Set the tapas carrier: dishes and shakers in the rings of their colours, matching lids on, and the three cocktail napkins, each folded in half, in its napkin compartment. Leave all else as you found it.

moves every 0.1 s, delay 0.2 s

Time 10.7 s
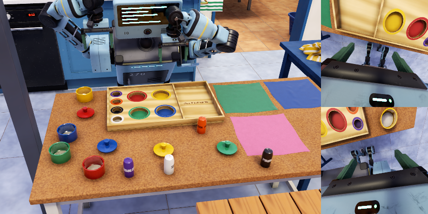C535 R428659597499600500401499486110e367633635 L514675595500600501401500486110e580656612

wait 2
R500501500 L500501500
Re499497500 Le501498500
Re498494501 Le502496501
Re497492501 Le503495501
Re497492500 Le503495501
R500501499e497490501 L500501499e503494502
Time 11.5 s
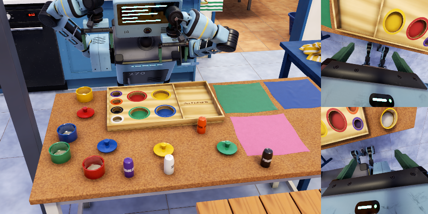C535 R428659597499600500401499486110e366630636 L514675595500600501401500486110e581655613

Re497489501 Le503493502
Re496488501 Le503492502
Re496486501 Le504492502
R501500500e497485501 Le504491503
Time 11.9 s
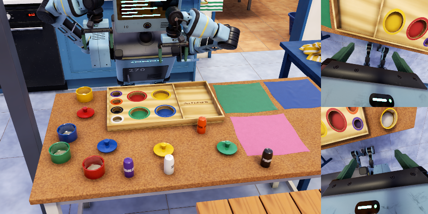C535 R428659597499600500401499486110e364626636 L514676595500600501401500486110e582652614

Re497484500 Le504490503
Re496483500 Le504489503
Re496482500 Le503488503
Re497483500 Le503489503
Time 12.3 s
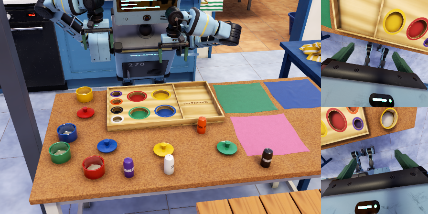C535 R428659597499600500401499486110e363618637 L514676595500600501401500486110e584647615

Re498483500 Le503489503
Re498483500 L500500499e503489503
Re498483499 Le502489503
Re498483499 Le502490502
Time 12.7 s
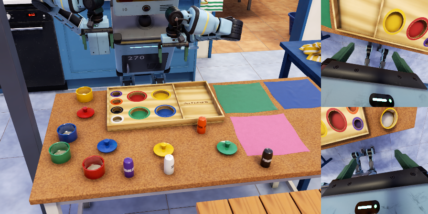C535 R428659597499600500401499486110e361611637 L514676595500600501401500486110e585642616

Re499483499 Le502489502
Re499484498 Le502489502
Re499484498 Le502490502
Re500483498 Le502490502
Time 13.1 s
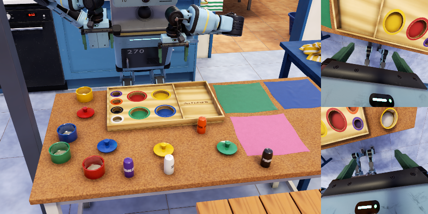C535 R428659597499600500401499486110e361603636 L514676595500600501401500486110e586637617

R501499500e500483498 Le502489502
Re500484497 Le502489502
Re500484497 Le501490502
Re500483497 L500499500e501489502
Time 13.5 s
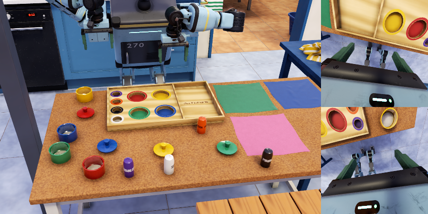C535 R428659597499600500401499486110e361596635 L514676595500600501401500486110e586633618

Re501484497 Le501489502
Re501486497 Le501491502
Re501489498 Le500493501
R500499500e501490498 Le500493501
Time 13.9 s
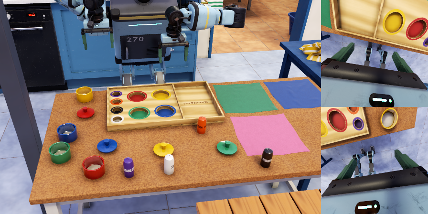C535 R428659597499600500401499486110e361589633 L514676595500600501401500486110e587628619

Re501492499 L500499500e500494501
Re501493499 Le500495501
L500499500
Re500497500 Le500497500
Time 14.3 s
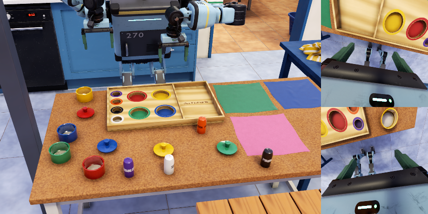C535 R428659597499600500401499486110e362585633 L514676595500600501401500486110e587626619

R500499500
hold
hold
hold
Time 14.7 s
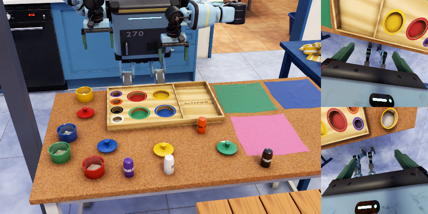C535 R428659597499600500401499486110e362585632 L514675595500600501401500486110e587625620

hold
R499499500
R496499499499501500500
R493498497499502500500
R491497496499503500500e495500506
R488496494498504499500e493499510
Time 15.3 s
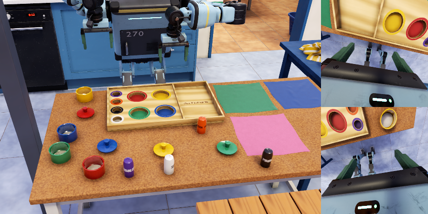C535 R426659597499600499401499487110e361585633 L514675595500600501401500486110e587625620

R485496494498505499500e491501512
R482496494498506499500e489504514
R479496493497507499500e488506515
R477496493497507499500e487506516
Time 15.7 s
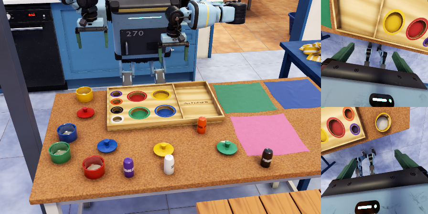C535 R419657593501600496400501496110e357586639 L514675595500600501401500486110e587625620

R475497494498508499500e486508517
R474497494498508498500e485510518
R473498495497508498500e484512520
R472500496497508497500e483515520
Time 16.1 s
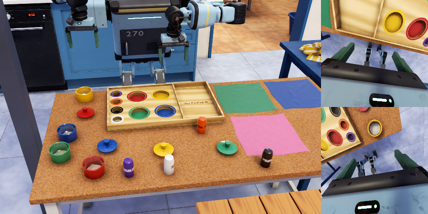C535 R409655591503600493400503507110e350590646 L514675595500600501401500486110e587625620

R472502497498508496500e484518518
R473504498499508496500e484520517
R475507499499507496500e484524515
R477509499500507495500e485525513
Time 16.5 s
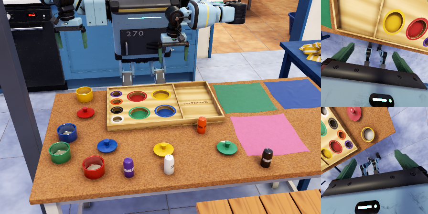C535 R395657590508599489403510520110e342598655 L514675595500600501401500486110e587625620

R480511499500506495500e487526511
R483514499500505495500e488528508
R487516499501503495500e488531505
R491518498501502495500e490530502
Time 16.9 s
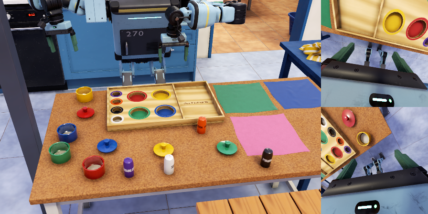C535 R387661589514598487406517528110e336610660 L514675595500600501401500486110e587625620

R496520497502501495500e492529498
R500520496502500495500e494531493
R504520496502498496500e495532491
R507519495502496496500e498528487
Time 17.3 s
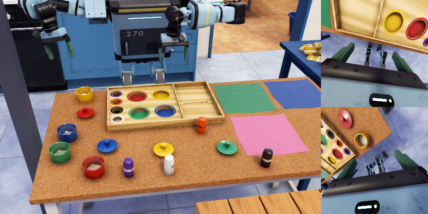C535 R385670588522597489408525530110e332624659 L514675595500600501401500486110e587625620

R511519493502495497500e499526484
R514518493502495498500e501523480
R516516493502494500500e503522479
R517514492501493501500
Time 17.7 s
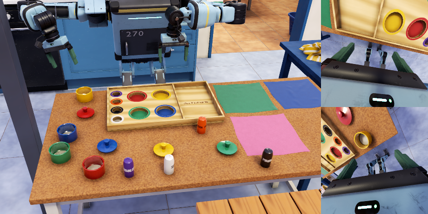C535 R390679585528596495407528524110e332636652 L514675595500600501401500486110e587625620

R518513492501492501500
R517512492501492502500e507512476
R517509492500492503500e507498478
R517507492500492504500e508494477
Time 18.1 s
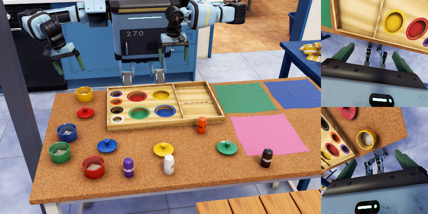C535 R396684582527596500405527515110e335644642 L514675595500600501401500486110e587625620

R517507492500491505500e510496475
R514506492499492506500e511497476
R511504493499493506500e510496480
R510502494499494506500e510495481
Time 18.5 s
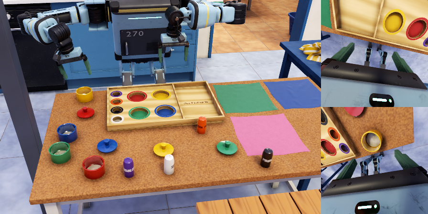C535 R403687579520598502402520503110e339642631 L514675595500600501401500486110e587625619

R509501494499494506500e510493483
R507501494499494506500e510493484
R505500494498495506500e507492488
R503501495498496506500e506493490
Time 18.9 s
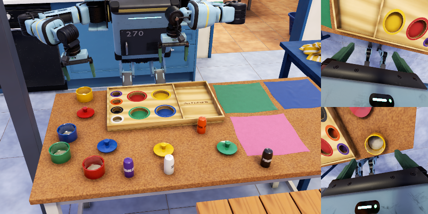C535 R407688576511599502401511493110e343639624 L514675595500600501401500486110e587625620

R503498496499497505500e506493491
R502498496499497504500e505493493
R501500497499498504500e506494493
R501500497499499503500
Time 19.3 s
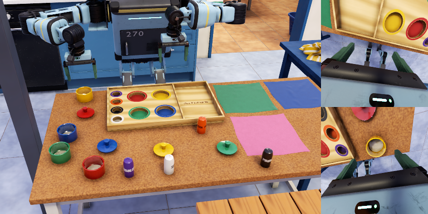C535 R408688574502600500401502487110e346636620 L514675595500600501401500486110e587625620

hold
R500500500500499501500
hold
hold
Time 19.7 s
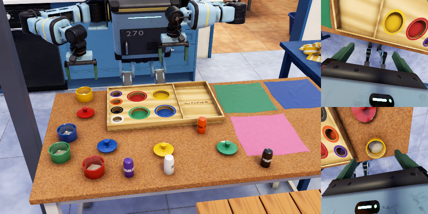C535 R409688573500600500401500486110e347635618 L514675595500600501401500486110e587625620

R500501499 L503500499
R499503499500500500497 L507499498
R499505500 L514498497
R499508501500500499496 L520497495
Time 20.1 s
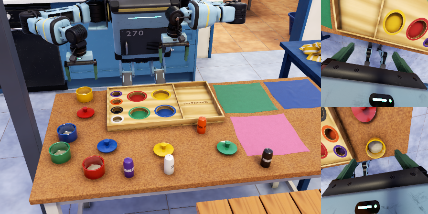C535 R408688573500600500401500486107e347636618 L515675594500600501401500486110e588625620

R499511500 L527497493
R499513500500500500497 L532496491
R500514500 L535496491
R499514500 L536496491
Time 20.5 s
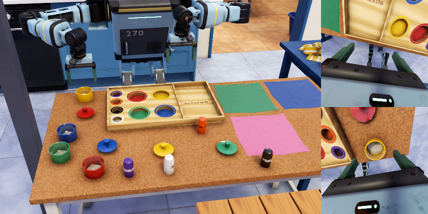C535 R408693573500600500401500486100e347637619 L527674591500600501401500486110e595626626

R499514500 L536495491
R499515500500500500497e501501499 L535495491
R500515500 L535496491
R500514500 L535495491
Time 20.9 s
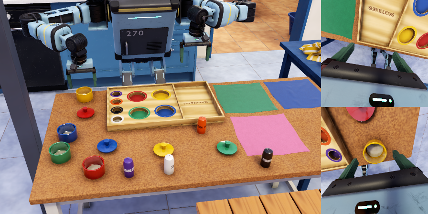C535 R407699573500600500401500486097e347639619 L542672587500600501401500487110e603628634

R500514500 L535495492e511498516
R500513500 L534496492499499499500
R500511500 L529497492
R500509500 L523497494
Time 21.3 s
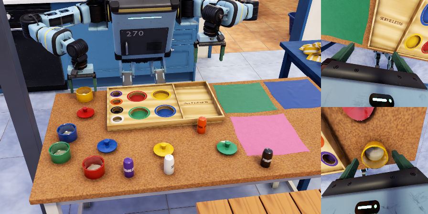C535 R407705573500600500401500486097e347641618 L558670584500600500401500486110e608628641

R500507500 L515498496
R500504500 L509499498
L504499499500500500500
hold
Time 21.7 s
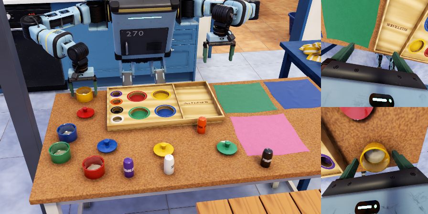C535 R407708573500600500401500486097e347642618 L565669582500600500401500486110e609628643

hold
R500500500500500499495
hold
R500500500500500500495
R500500500
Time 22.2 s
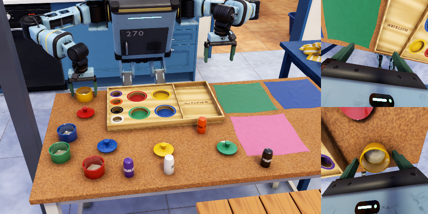C535 R407708573501600500401501486092e347642618 L565669582500600500401500486110e609628643

R500500500500500500495
hold
R500500500500500500495
hold
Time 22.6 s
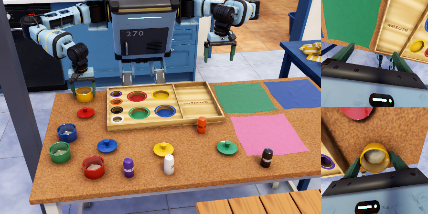C535 R407709573501600500401501486082e347642618 L565669582500600500401500486110e609628643

R500500500500500500495
hold
R500500500500500500495
hold
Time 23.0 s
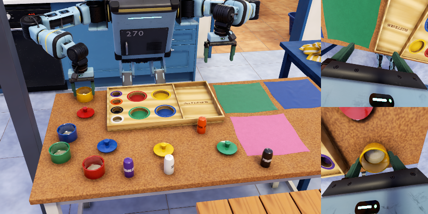C535 R407709573500600500401500486074e347642618 L565669582500600500401500486110e609628643

R500500500500500500495
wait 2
R500496500
R500491500
R500483500
R501475500
R507468500500500501500
